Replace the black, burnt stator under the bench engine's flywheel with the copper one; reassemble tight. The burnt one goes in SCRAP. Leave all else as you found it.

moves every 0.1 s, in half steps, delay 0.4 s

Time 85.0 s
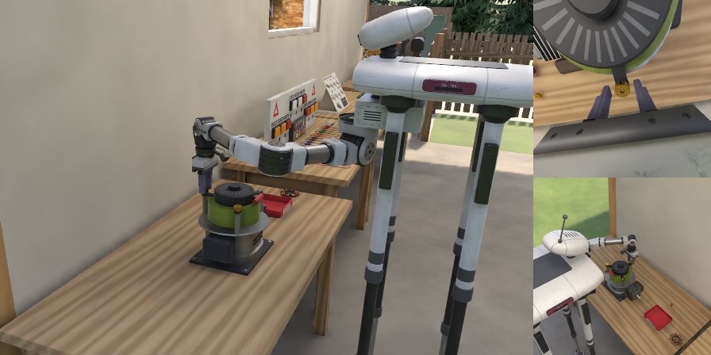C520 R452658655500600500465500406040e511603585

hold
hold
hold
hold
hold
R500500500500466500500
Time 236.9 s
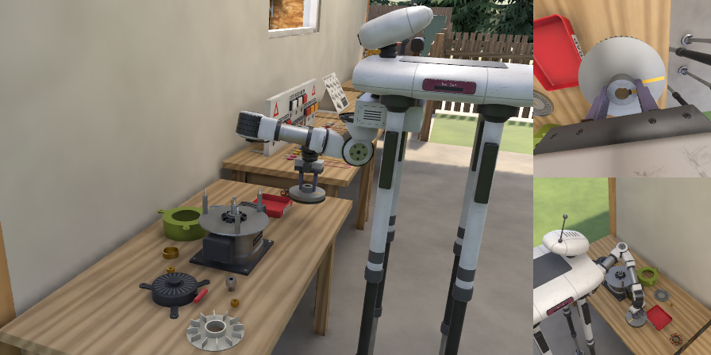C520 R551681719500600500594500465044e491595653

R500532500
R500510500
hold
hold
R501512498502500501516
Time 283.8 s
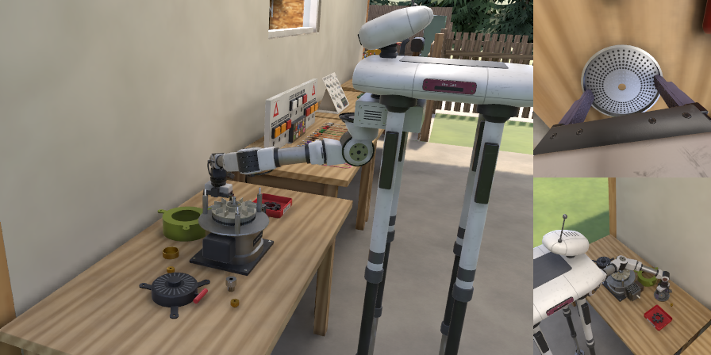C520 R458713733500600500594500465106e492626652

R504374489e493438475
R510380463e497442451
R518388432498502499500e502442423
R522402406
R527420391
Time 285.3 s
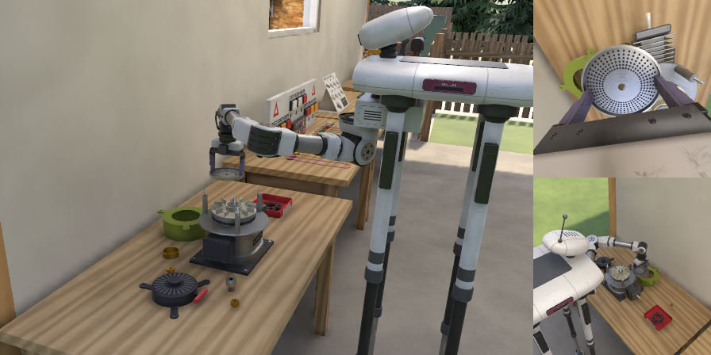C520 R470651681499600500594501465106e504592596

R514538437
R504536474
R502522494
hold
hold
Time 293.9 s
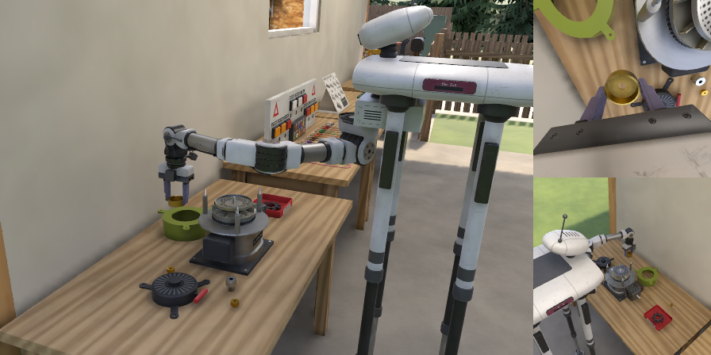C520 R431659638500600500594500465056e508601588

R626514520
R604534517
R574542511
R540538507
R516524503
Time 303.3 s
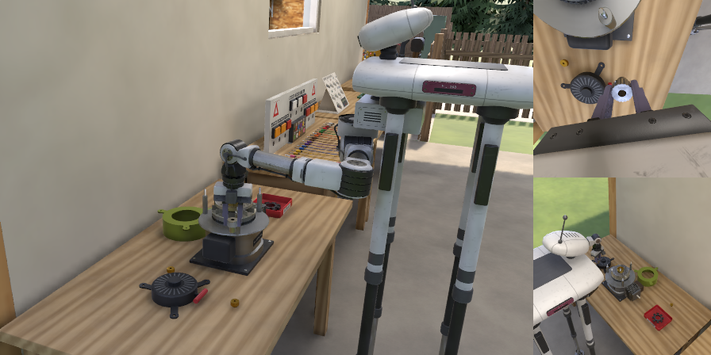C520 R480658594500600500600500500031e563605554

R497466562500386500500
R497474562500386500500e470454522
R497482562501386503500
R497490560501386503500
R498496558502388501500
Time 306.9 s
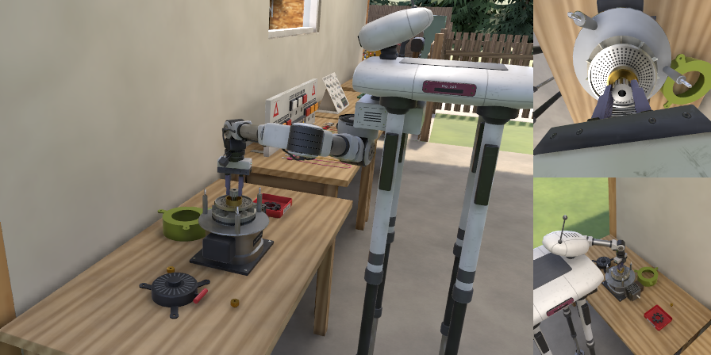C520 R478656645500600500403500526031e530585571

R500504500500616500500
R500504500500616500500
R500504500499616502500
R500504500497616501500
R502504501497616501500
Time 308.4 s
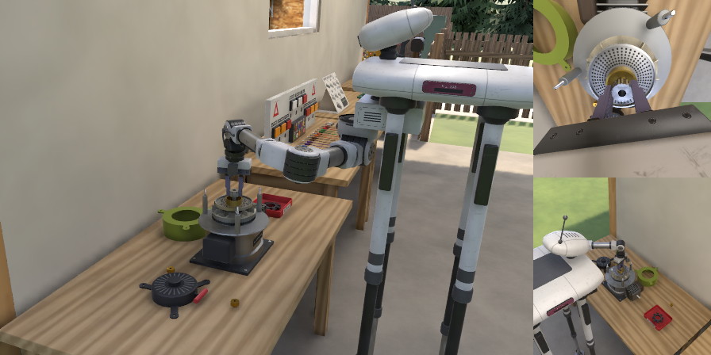C520 R478657645501600501597499476031e528602569

R499504497499616502500
R499504497499616502500
R499504497499614502500
R499504497499602502500
R499504497499584502510
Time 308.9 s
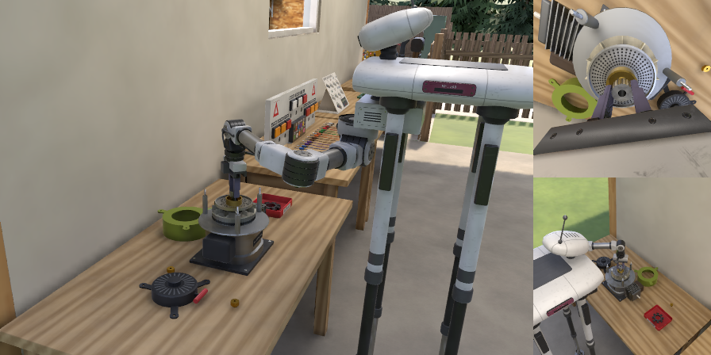C520 R478657645501600500528500404031e528604569

R499504497499550502500
R499504497499520502500
hold
R500500500499494502500
R500498500499466502500
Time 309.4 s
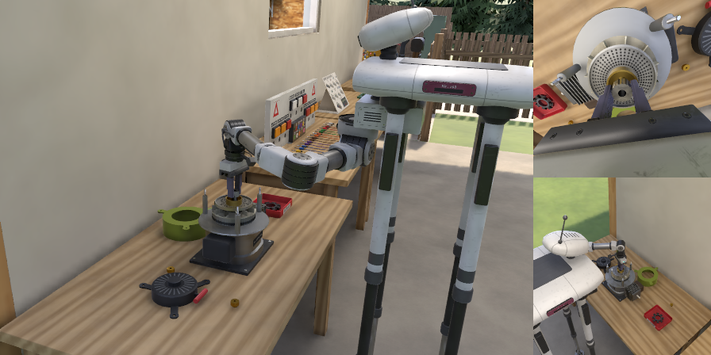C520 R478657645501600500440501420031e527606569

R500500500502432501500e503498499
R500500500502404501500
R500500500502388501500
R500500500500380500500e500492500
R500500500500378500500
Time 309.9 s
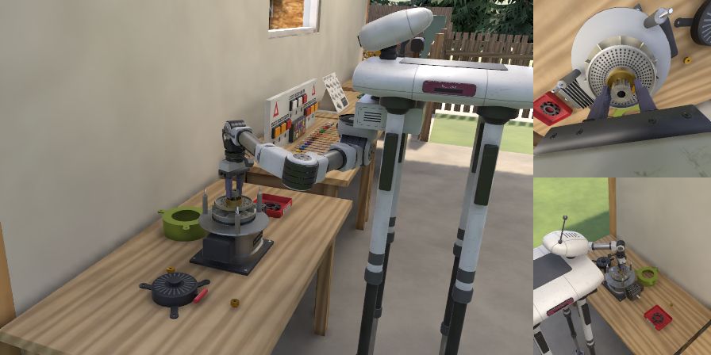C520 R478657645500600499441500419041e528606569

R500500500502378501500
R500500500502378501500
R502500501502378501500
R500498500502378501500e502488501
R500498500502378501500
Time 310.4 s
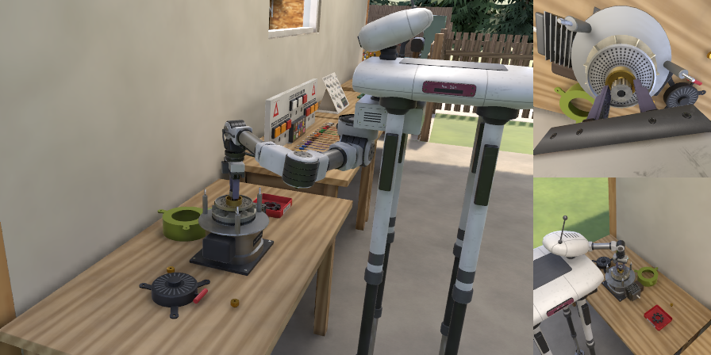C520 R478657645500600500535500406041e528604569

R500500500500378500500
R500500500500380500500
R499500502502380501500e503490499
R500500500502378501500
R502500501502378501500
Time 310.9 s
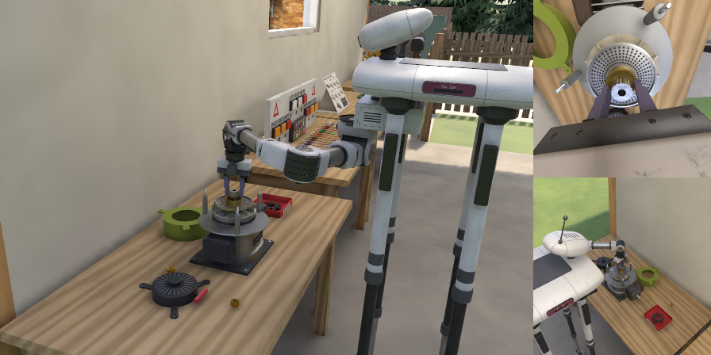C520 R478657645500600500600500490041e529601568

R500498500502378501500
R500498500502378501500
R500500500500378500500e501482503
R499500502500378500500
R499500502502380501500
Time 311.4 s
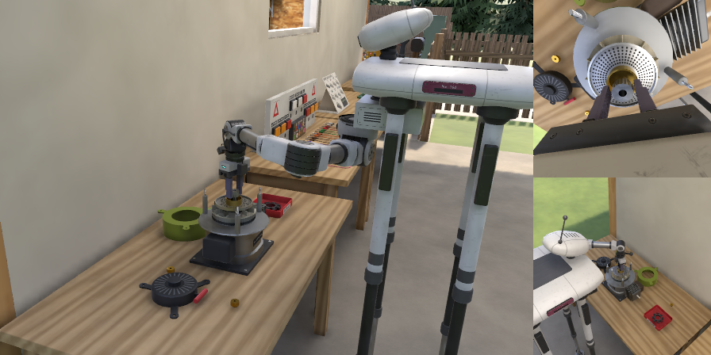C520 R478657645500600500553500585041e529596569

R500500500502380501500
R502500501500378500500
R500500500500380500500e503478503
R500500500502394501500
R500500500502412501477
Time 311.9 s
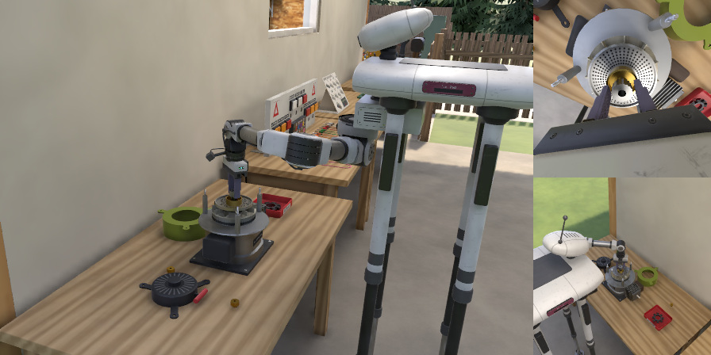C520 R478657645500600500448500586041e530590570

R500500500500448500500
hold
hold
R500500500500500500500
hold
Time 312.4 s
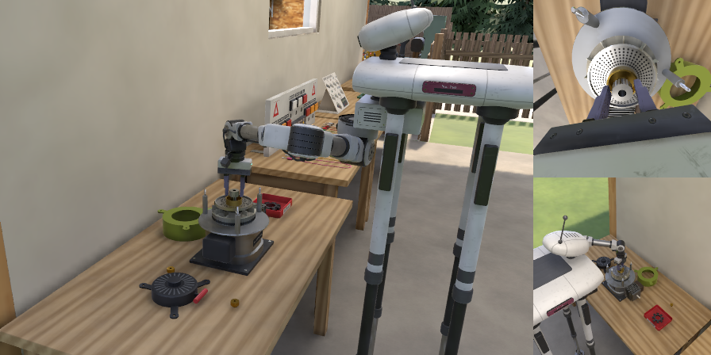C520 R478657645500600500400500503041e531584571

hold
hold
R500498500500534500500
R500498500500572500500
R500498500500598500500
R500498500498612499500
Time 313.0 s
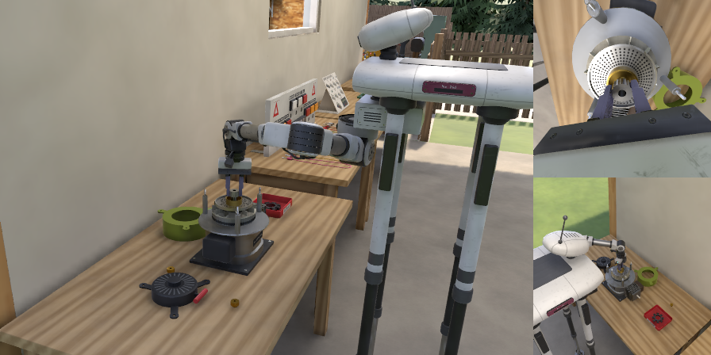C520 R478657645500600500400500495031e530584571

R500498500498620499500
R500498500498622499500
R500498500498622499500
R500498500498622499500e495528496
R500498500498622499500
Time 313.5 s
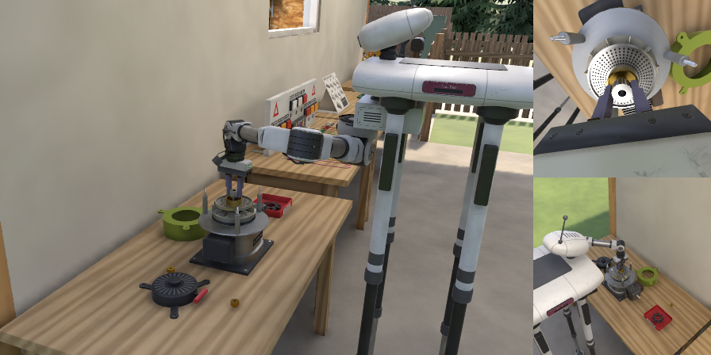C520 R478657645500600500417500556031e530588570

R500498500497622501500
R500498500497622501500
R500498500497622501500
R500498500497622501500
R500498500497622501500
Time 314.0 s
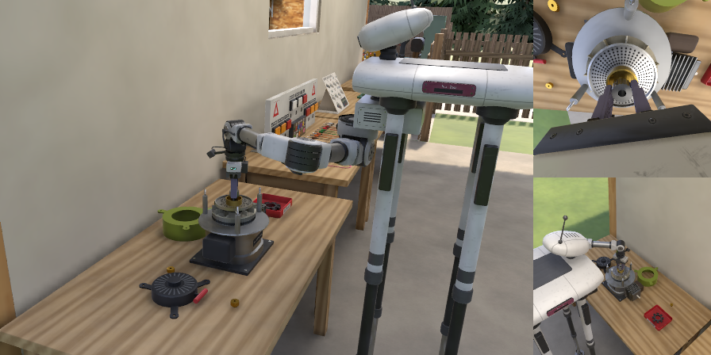C520 R478657645500600501514499599031e529595569

R500498500497622501500
R500498500497622501500
R500498500499622502500
R501498498499622502500
R500498500499622504500
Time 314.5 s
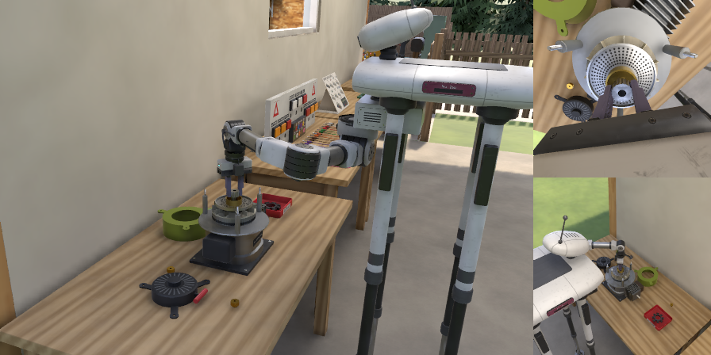C520 R478657645501600501595499532031e528600569

R500498500499620504500
R500498500499620502500
R500498500499622502500
R501498498499622502500
R501498498499620502500
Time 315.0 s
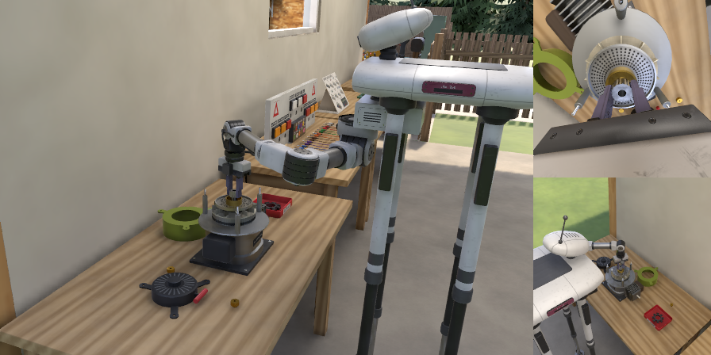C520 R478657645501600500571499429031e528603569

R501498498499608502500
R501498498499588502510
R501498498499552502500e500512500
hold
R500498500
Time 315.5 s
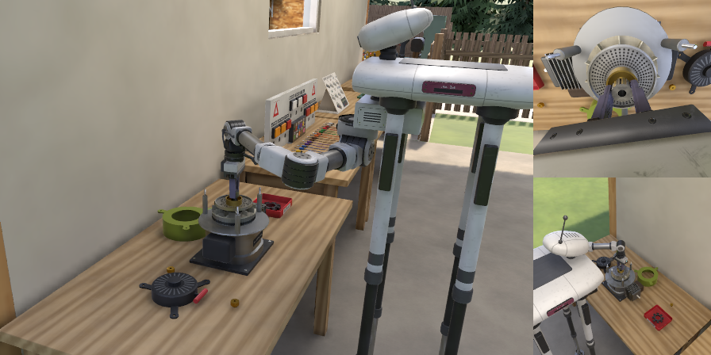C520 R478657645501600500469500405031e528606569

R500500500500494500500
R500500500500466500500
R500500500500432500500
R500500500502404501500
R500500500502386501500
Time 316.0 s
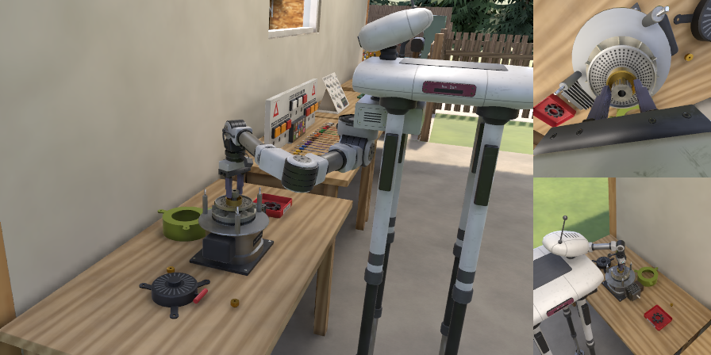C520 R478657645500600500433500426041e528608569

R500500500500380500500
R500500500500378500500
R499500502502378501500e499492502
R500500500502378501500
R500502500502378501500
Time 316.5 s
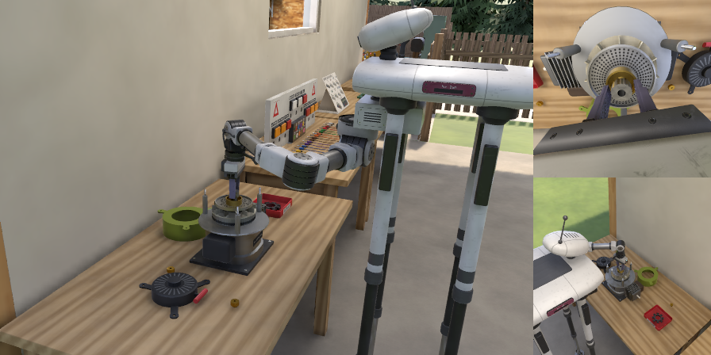C520 R478657645500600500492500400041e528606568

R500502500500378500500
R500500500502380501500e502488501
R500498500502380501500
R500500500502378501500
R500500500500378500500
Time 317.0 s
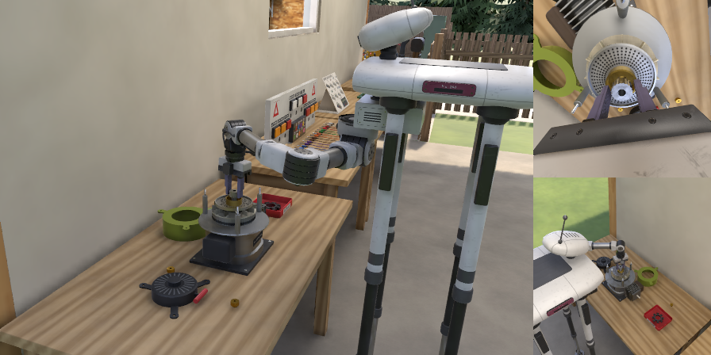C520 R478657645500600500586500448041e528602569

R500500500500378500500e503488499
R500500500502378501500
R500500500502378501500
R500500500500378500500
R500500500500380500500
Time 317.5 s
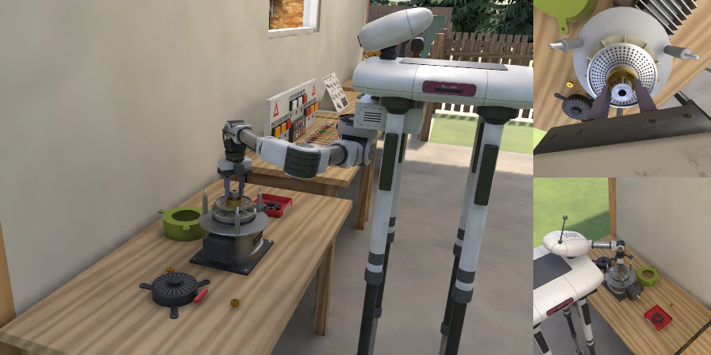C520 R478657645500600500585500553041e529598569

R499500502502380501500
R500500500502378501500e504484501
R502500501500378500500
R500500500500378500500
R500500500500380500500
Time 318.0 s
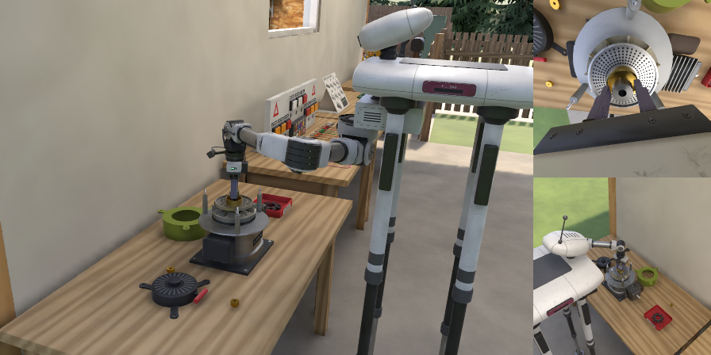C520 R478657645500600500490500599041e529593569

R500500500502394501500e506480502
R500500500502412501477
R500500500500448500500
hold
R500500500500498500500
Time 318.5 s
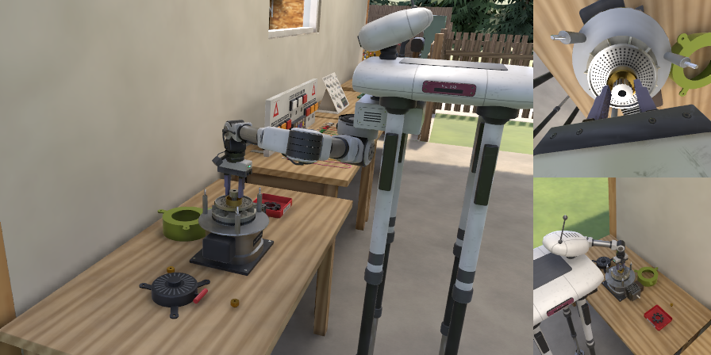C520 R478657645500600500407500536041e530587571

R500500500
hold
hold
hold
R500500500500534500500
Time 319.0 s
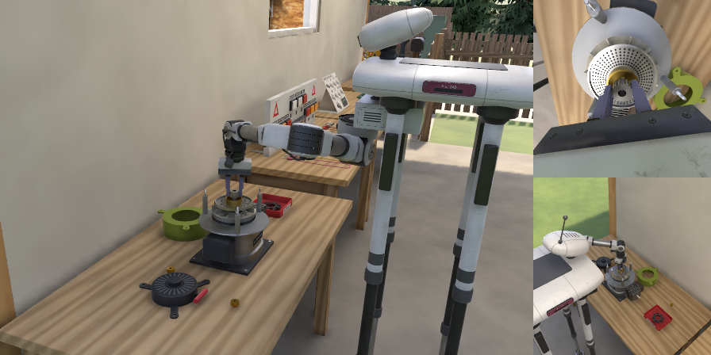C520 R478657645500600500400500495031e530585571

R500500500500572500500
R500500500500598500500
R500500500498612499500
R500500500498620499500e496528494
R500500500498622499500
R500500500498622499500
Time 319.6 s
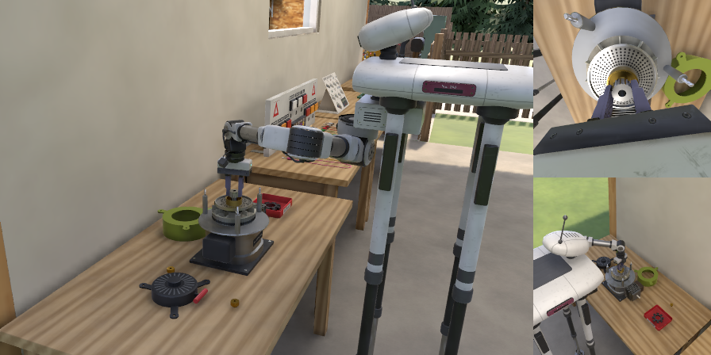C520 R478657645500600500404500528031e530586571

R500500500498622499500
R500500500497622501500
R500500500497622501500
R500500500497622501500
R501500498497622501500
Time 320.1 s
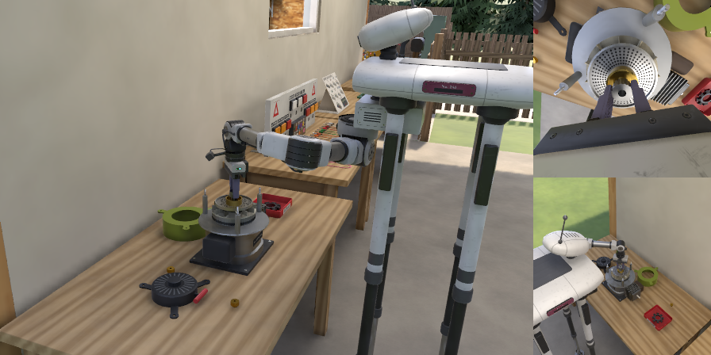C520 R478657645500600501481500598031e529593569

R501500498497622501500e496522501
R501500498497622501500
R500500500497622501500
R500498500497622501500
R501500498499622502500
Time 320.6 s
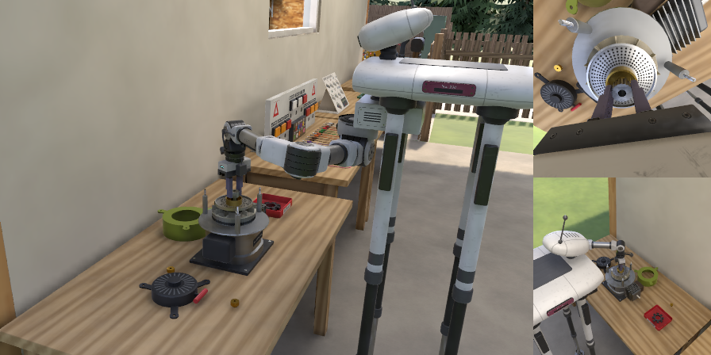C520 R478657645501600501579499561031e529598569

R501500498499622502500
R501500498499620502500
R500498500499620502500
R500498500499622502500
R499498497499622502500
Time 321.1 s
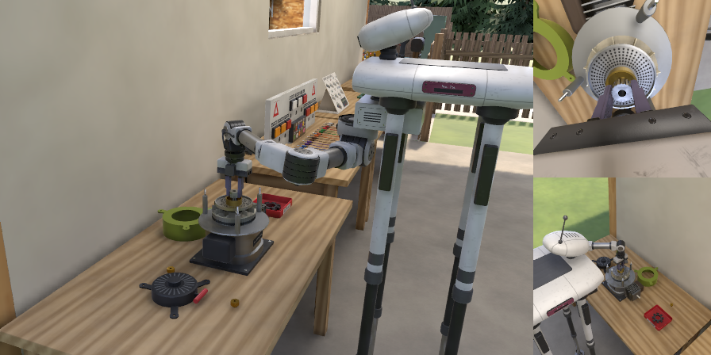C520 R478657645501600500590499456031e528603569

R499498497499622502500
R499498497499620502500
R498498499499608502500
R500498500499588502510
R500498500499552502500
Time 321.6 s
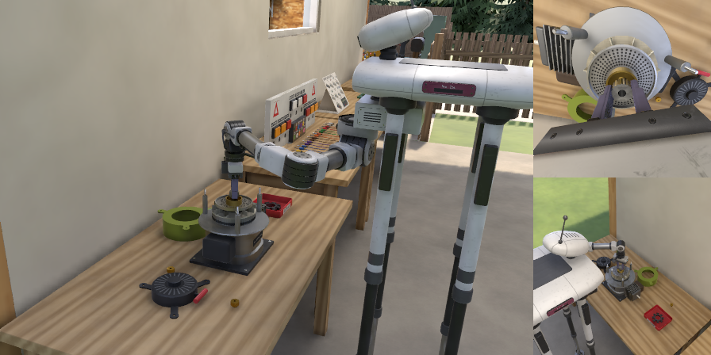C520 R478658645501600500501500400031e528605569

hold
hold
hold
hold
R500502500500494500500
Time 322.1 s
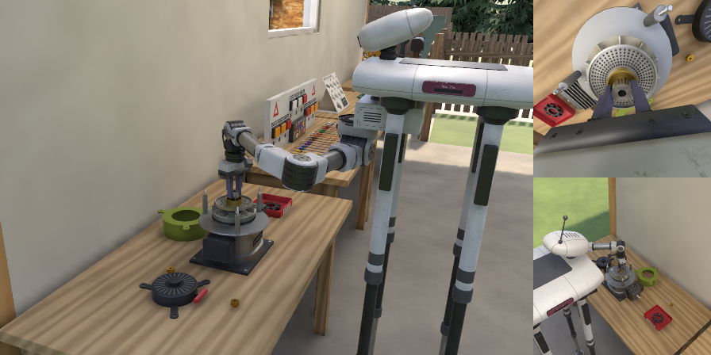C520 R478658645501600500433500426031e527607569

R500500500500466500500
R500500500500432500500e501504498
R500500500500404500500
R500500500502388501500
R500500500502380501500
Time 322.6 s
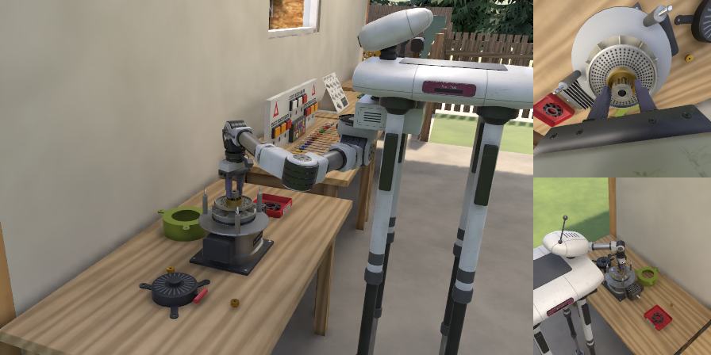C520 R478657645500600500436500423041e528607569

R500500500502378501500
R500500500500378500500
R500500500500378500500
R500500500502378501500
R500500500502378501500e503494499
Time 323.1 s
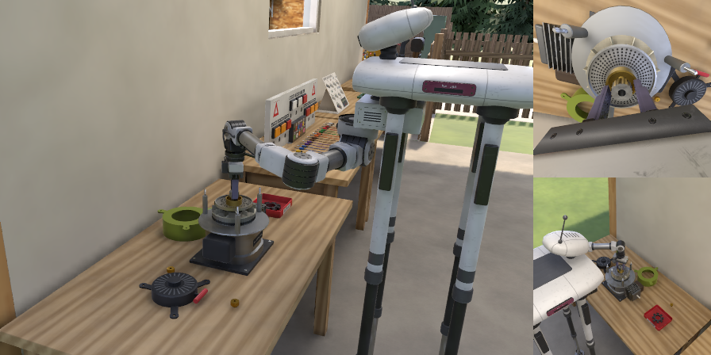C520 R478657645500600500525500403041e528606569

R500500500502378501500
R500500500502380501500
R500500500502380501500
R500500500500378500500
R500500500500378500500
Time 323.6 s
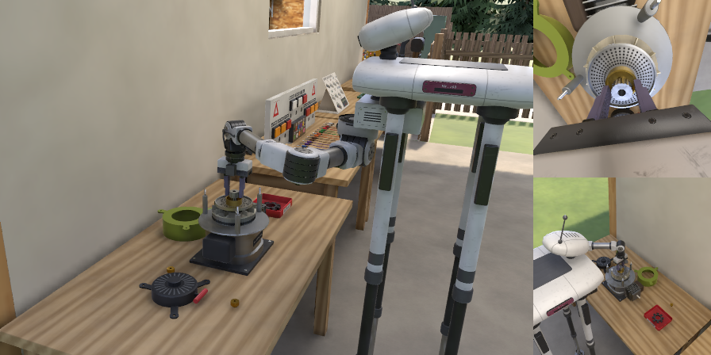C520 R478657645500600500598500479041e528602569

R500500500502378501500e501486503
R500500500502378501500
R500500500502378501500
R500500500500378500500e501482503
R502500501500380500500
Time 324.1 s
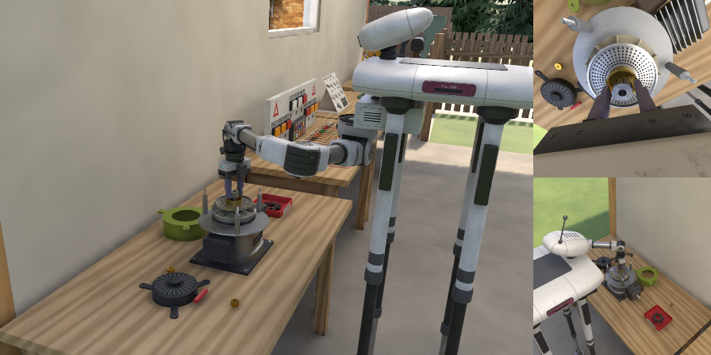C520 R478657645500600500563500578041e529597569

R499500502502380501500
R500500500502378501500
R500500500500378500500e504478501
R500500500500380500500
R499500502500394500500
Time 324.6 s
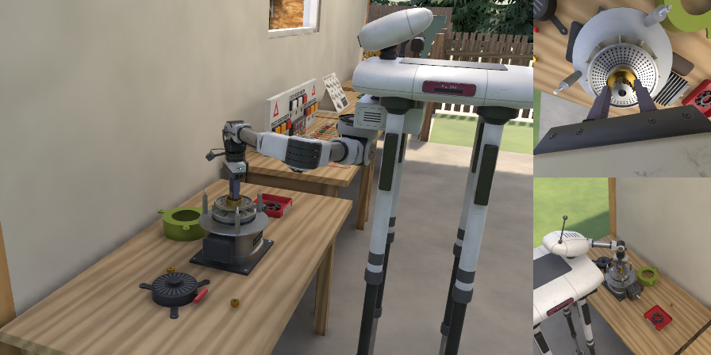C520 R478657645500600500458500591041e529593569

R500500500500412500477
R500500500500448500500
hold
R500500500500498500500
hold
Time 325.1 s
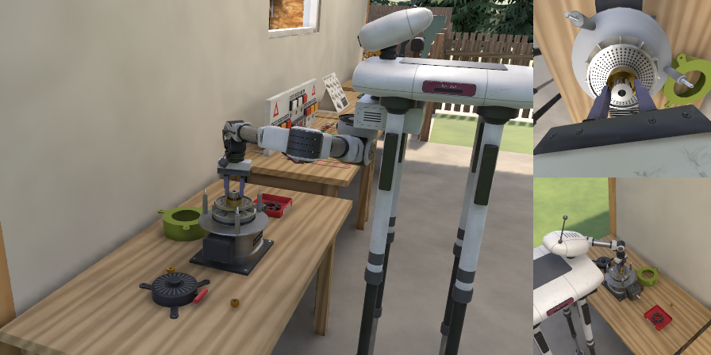C520 R478657645500600500401500510041e530587571

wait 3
R500500500500534500500e499516496
R500500500500572500500
R500500500500598500500
R500500500500612500500
R500500500500620500500
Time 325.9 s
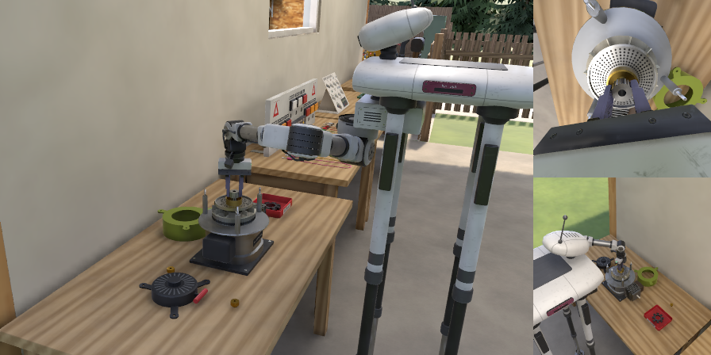C520 R478657645500600500400500495031e530585571

R500500500498622499500
R500500500498622499500
R500500500498622499500
R500500500498622499500
R500500500498622499500
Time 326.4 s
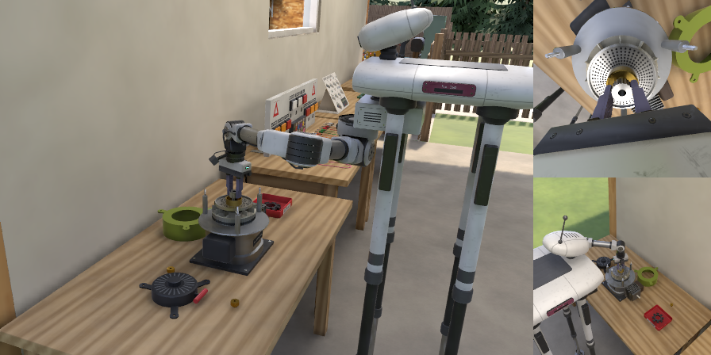C520 R478657645500600500432500573031e530591570

R500500500497622501500
R500500500497622501500e496522499
R500500500497622501500
R500500500497622501500
R500500500497622501500
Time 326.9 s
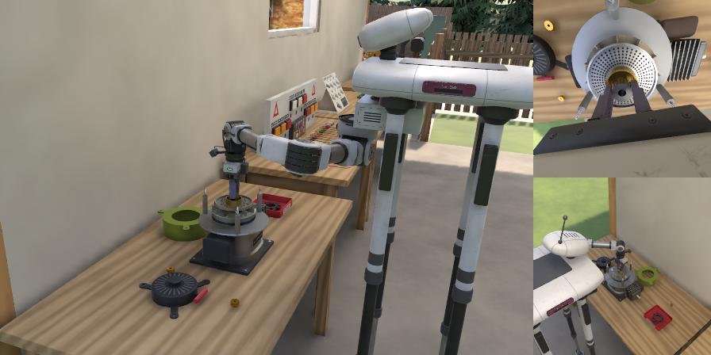C520 R478658645500600501535499594031e529596569

R500500500497622501500
R500500500497622501500
R500500500499622502500
R500500500499622502500
R500500500499622502500
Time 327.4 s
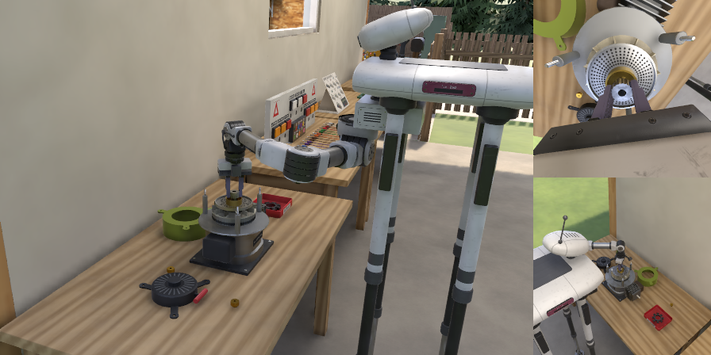C520 R478658645501600501599499510031e528601569

R500500500499620502500
R500500500499620502500
R501500498499622502500
R501500498499620502500
R501500498499608502500
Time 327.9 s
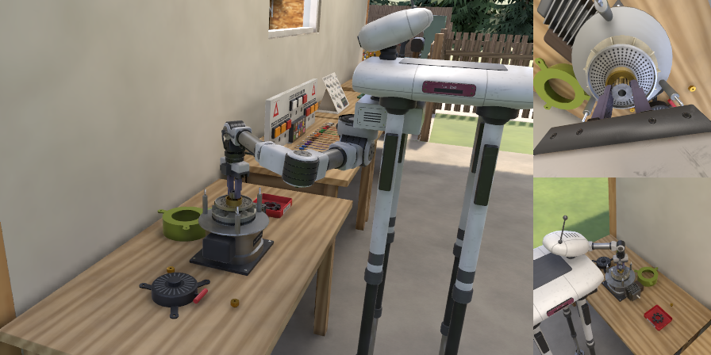C520 R478658645501600500553500415031e528604569

R501500498499588502510
R501500498499552502500
hold
hold
hold
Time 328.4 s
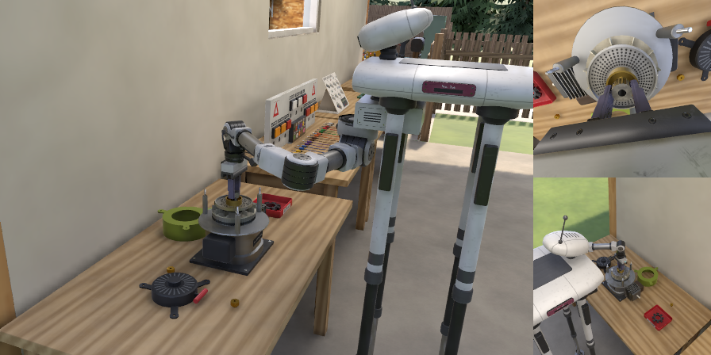C520 R478658645501600500452500412031e527607569

hold
R500500500500494500500
R500500500500468500500e501506498
R500500500500436500500
R499500502502410501500
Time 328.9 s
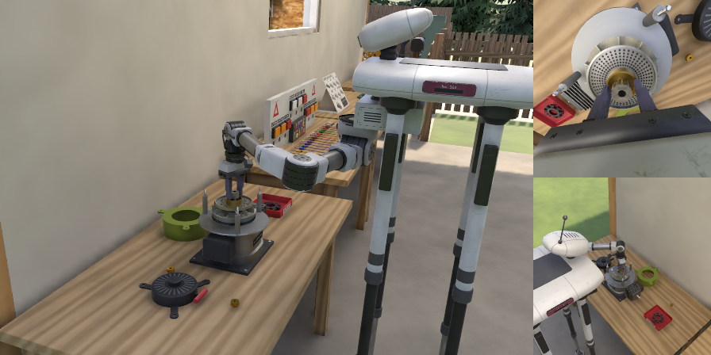C520 R478658645500600500433500426041e528607569

R499500502502394501500
R500500500500386500500
R501500498500386500500
R500500500502386501500
R500500500502386501500
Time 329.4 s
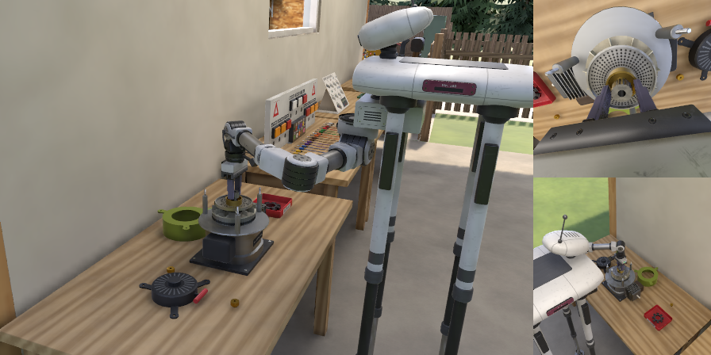C520 R478658645500600500468500405041e528607569

R500500500500386500500e500494500
R500500500500386500500
R499500502502384501500
R500500500502384501500
R500500500502386501500
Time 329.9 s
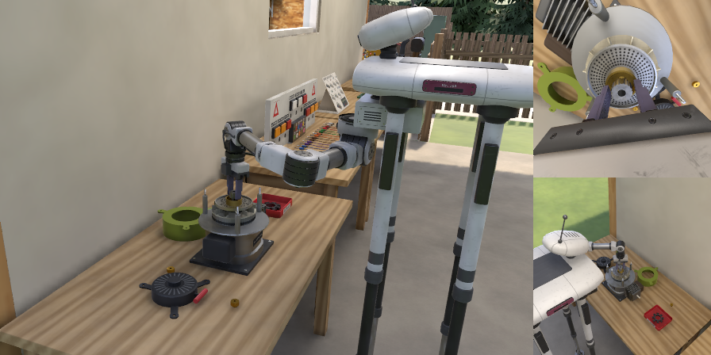C520 R478658645500600500566500424041e528604568

R500500500500386500500
R500500500500386500500e499490502
R500500500502386501500
R500500500502386501500
R500500500500388500500
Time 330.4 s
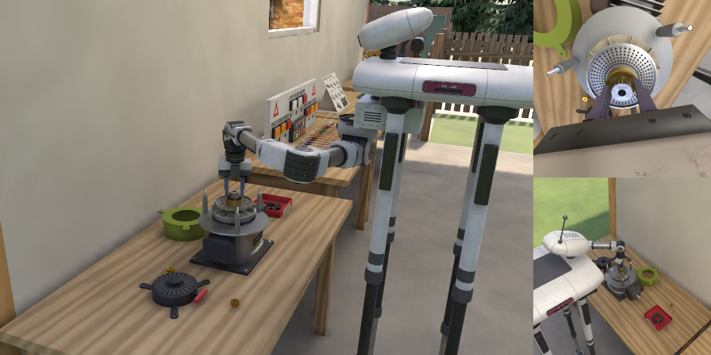C520 R478658645500600500598500519041e528601569

R500500500500400500500
R500500500502416501477
R500500500500450500500
R500500500500482500500
hold
